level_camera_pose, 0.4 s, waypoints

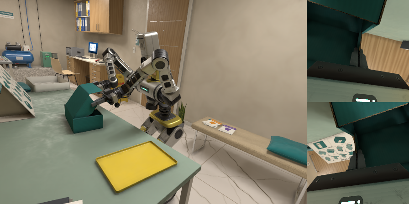R -413 328 1028, -79 32 -52, 54 -3 -84, 2. L -292 327 858, -75 32 -58, 61 3 -79, 2. Base. Camera 476, 3 31 95, 100 -10 0
R397582507421532448554497416002 L427582464425532442561503421002 B500500500

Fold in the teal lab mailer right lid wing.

R397586507418521447554497416000 L426585464422520441561503421000
